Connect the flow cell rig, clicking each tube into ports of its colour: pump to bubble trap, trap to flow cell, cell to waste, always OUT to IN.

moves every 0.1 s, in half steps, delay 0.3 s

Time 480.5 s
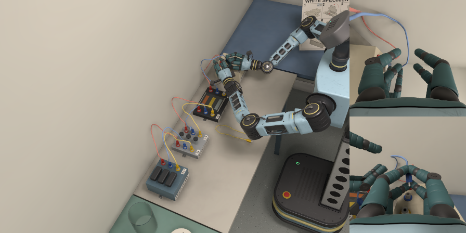C550 R524867646406491533533500594000t518497630i519506631m481508631r481502624e636833657 L510859632470495595491401492025t518521631i519479631m481479631r481521631e543841507

L491496530
L495496523i500497501r500503501
L495496516
hold
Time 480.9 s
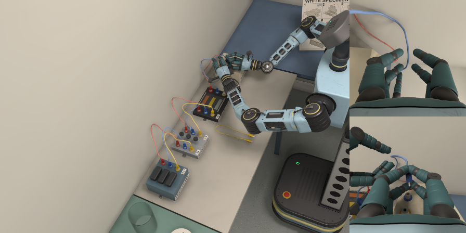C550 R524867646406491533533500594000t518497630i519506631m481508631r481502624e636833657 L509858636471495596491401492018t518518630i519484630m481483630r481516630e544838514

hold
hold
L502496497
Lt500494500i500505500m500505500r500495500
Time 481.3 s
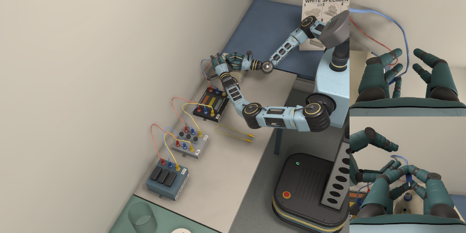C550 R524867646406491533533501594000t518497630i519506631m481508631r481502624e636833657 L508858641472495596491401492022t518519631i519481631m481481631r481519631e546836519

hold
L502498497t500494500i500505500m500505500r500495500
Lt500494500i500505500m500505500r500495500
Lt500494500i500505500m500505500r500495500
Lt500494500i500505500m500505500r500495500
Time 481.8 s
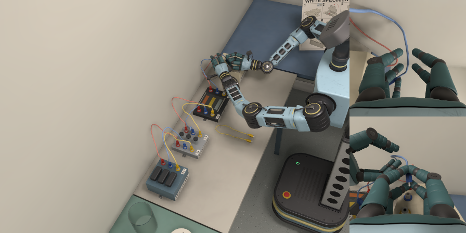C550 R524867646406491533533501594000t518497630i519506631m481508631r481502624e636833657 L507858641472495596491401492014t518515632i519484631m481484631r481516631e546836519

Lt500494500i500505500m500505500r500495500
Lt500494500i500506500m500505500r500495500
Lt500493499i500507499m500506500r500494500
Lt500497498i500503498m500507499r500493499
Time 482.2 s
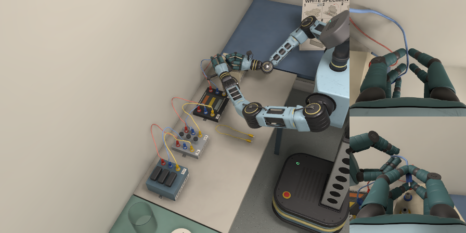C550 R524867646406491533533501594000t518497630i519506631m481508631r481502624e636833657 L507858641472495596491401492003t518508632i519489631m481490631r481510631e546836519

Lt500497498i500503498m500508499r500492499
Lt500493497i500508497m500507497r500493497
Rt500534470 Lt500489496i500514495m500513494r500487494
Lt500485493i500520491m500519489r500481489
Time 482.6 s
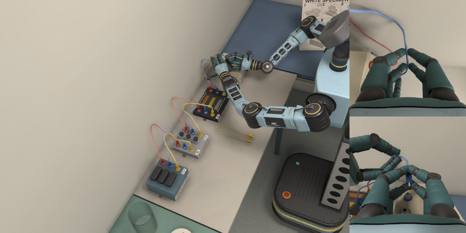C550 R524867646406491533533501594000t518497630i519506631m481508631r481502624e636833657 L507858641472495596491401492001t518506633i519489632m481491633r481509633e546836519

Lt500485493i500522490m500521489r500480489
hold
Rt500536469 Li500521490
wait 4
L503498495
hold
hold
Rt500534470
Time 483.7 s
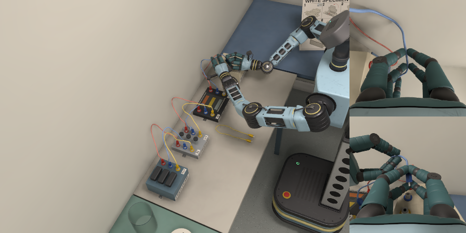C550 R524867646406491533533500594000t518497630i519506631m481508631r481502624e636833657 L507858641472495596491401492000t518505632i519490632m481492633r481508632e546836519

hold
hold
Rt500531475i500455453m500457457r500531470
Rt500513490i500473479m500474480r500514490
Rt500489499i500504497m500503497r500486504
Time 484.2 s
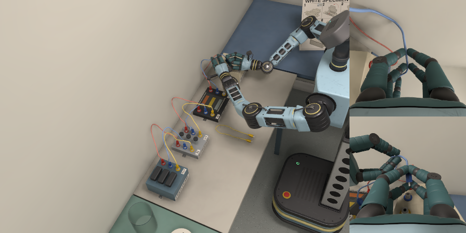C550 R524867646406491533533500594000t519497630i519506631m481508631r481502624e636833657 L508858641472495596491401492000t518505632i519490632m481492633r481508632e546836518

Rt500481501i500518500m500514500r500475507
Rt500483502i500518502
Rm500511502
hold
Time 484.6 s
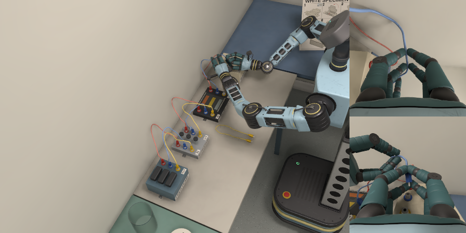C550 R524867646406491533533501594000t519495629i519505630m481509631r481502624e636833657 L508858641472495596491401492000t518505632i519490632m481492633r481508632e546836518

hold
R508498495t500497500i500503500m500504500r500496500
R516498494i500503500m500503500r500497500
R525496490
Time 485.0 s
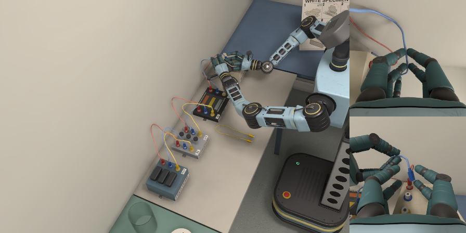C550 R524867646406491533533500594029t519477631i519522631m481522631r481478631e636833657 L508858641472495596491401492000t518504632i519490632m481492633r481508632e546836518

R535494487e516490508
R540490483
R541488484
R539488484
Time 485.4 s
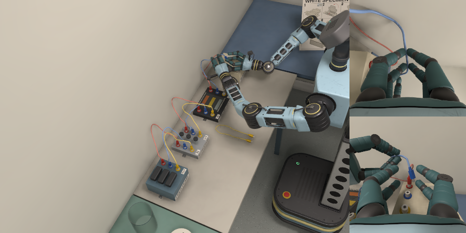C550 R526867646406491533533501594034t519474631i519525631m481525631r481475631e637833657 L507858641472495596491401492000t518504632i519490632m481492633r481508632e546836518

R535490487
R526492488
hold
hold
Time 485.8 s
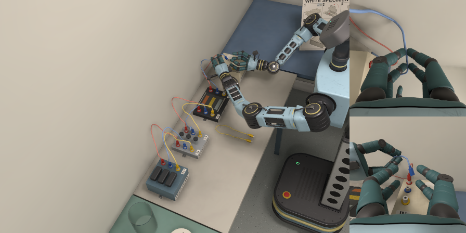C550 R532865644406491533533500594035t519474631i519525631m481525631r481475631e642831659 L508858641472495596491401492000t518504632i519490632m481492633r481508632e546836518

hold
hold
R497494501504498490500t500503500i500494499m500494499r500505499
R491488506508494479500t500514496i500478493m500478493r500522493
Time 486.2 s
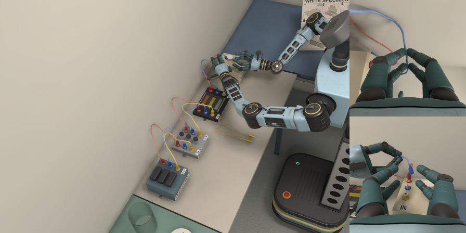C550 R536864642406491533533500594035t519474631i519525631m481525631r481475631e644831659 L508858641472495596491401492000t518504632i519490632m481492633r481508632e546836518

R482482510512492467500t500505499i500492498m500492498r500508498
R475480513515490462500t500516494i500477490m500477490r500523490
R473480513514488459500t500495502i500510503m500510503r500490503
R471482512514486459500i500512504r500488504e492444509
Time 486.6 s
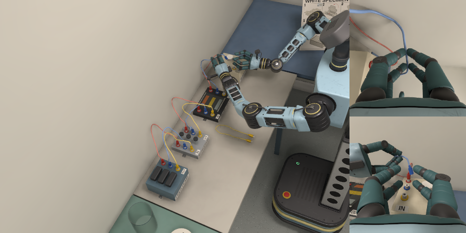C550 R535864643405495532532497595023t519479630i519518630m481518630r481481630e645829660 L508858641472495596491401492000t518504632i519490632m481492633r481508632e546836519

R472484511512488463500e477432507
R475486510510490469500e463420502
R480490509507494478500e462430500
R487492506506498487500e473448494
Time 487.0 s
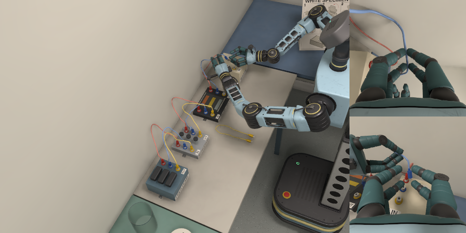C550 R531862645405514526524483596017t519482630i519515629m481515629r481485629e646822662 L508858641472495596491401492000t518504632i519490632m481492633r481508632e546836518

R493496503503500492500
hold
R500498500501500498500
hold
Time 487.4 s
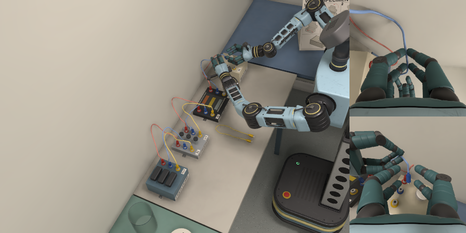C550 R527860647406527523516475595027t519478631i519521631m481522631r481478631e641810662 L507858641472495596491401492000t518504632i519490632m481492633r481508632e546836519

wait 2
R499498497t500502499i500496499m500496499r500504499
R498500496t500509498i500486496m500486496r500514496
R497500498501502498500t500504499i500494498m500494498r500506498
R494500498t500498501i500504501m500503501r500497501
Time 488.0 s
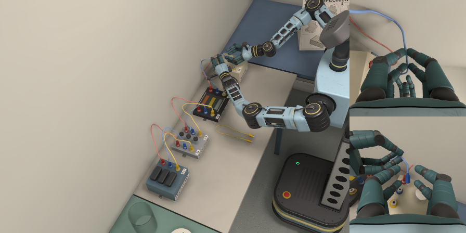C550 R526860648407528523516474595027t519478631i519522631m481522631r481478631e640809662 L508858641472495596491401492000t518504632i519490632m481492633r481508632e546837518

R486500500
R480504502i500506502r500494502
R479504503
R483504501
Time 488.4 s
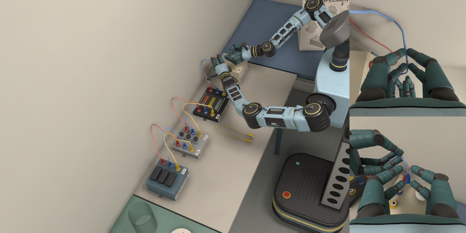C550 R526860648407528523516474595014t519484629i519514629m481514629r481486629e639809662 L508858641472495596491401492000t518504632i519490632m481492633r481508632e546837518

hold
R497500498
hold
hold
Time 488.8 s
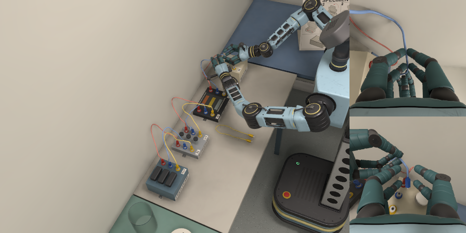C550 R522861648407529524516474595025t519480631i519521631m481520631r481480631e636809661 L507858641472495596491401492000t518504632i519490632m481492633r481508632e546837518

Rt500504500i500495500m500496500r500505500
hold
Rt500504500i500495500m500496500
Rt500504500i500495500m500496500r500505500
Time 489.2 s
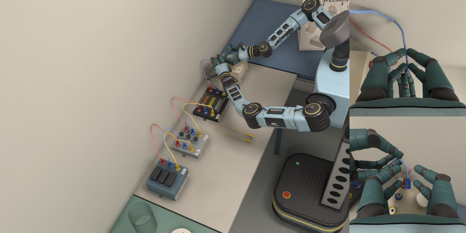C550 R522861649407529524516474595025t519480631i519521631m481520631r481480631e635809661 L508858641472495596491401492000t518504632i519490632m481492633r481508632e546837518

Rt500504500i500495500m500496500r500505500
Rt500504500i500495500m500496500r500505500
Rt500504500i500495500m500496500r500505500
Rt500504500i500495500m500501500r500499500
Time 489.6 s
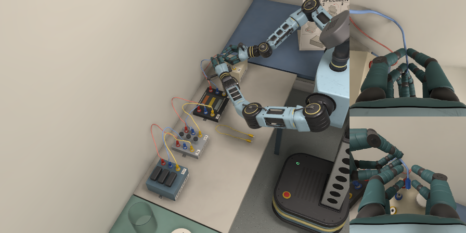C550 R522861649407529524516474595013t519485631i519514631m481515631r481485631e635809661 L508858641472495596491401492000t518504632i519490632m481492633r481508632e546837518

Rt500504500i500495500m500501500r500499500
Rt500505500i500495500
Rt500505500i500494500
Rt500506500i500493499
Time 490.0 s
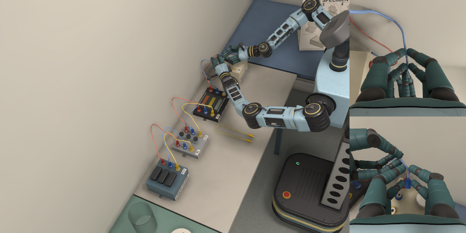C550 R522861649407529524516474595005t519489631i519510631m481514631r481488632e635809661 L508858641472495596491401492000t518504632i519490632m481492633r481508632e546837518

Rt500507499i500496499
Rt500508496i500487494m500491497r500510496
Rt500521488i500467480m500472485r500529485
Rt500531478i500455462m500459470r500541469
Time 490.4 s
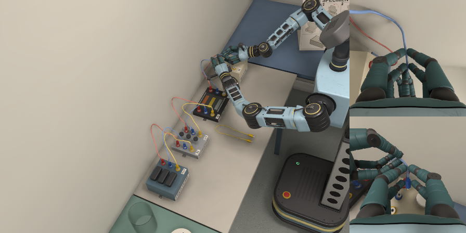C550 R522861649407529524516474595001t519492633i519509633m481515631r481487631e635809661 L507858641472495596491401492000t518504632i519490632m481492633r481508632e546837518

Rt499534474i500452455m500457464r500544463
Ri500452456m500457465
Rt499534475i500453456r500543464
hold
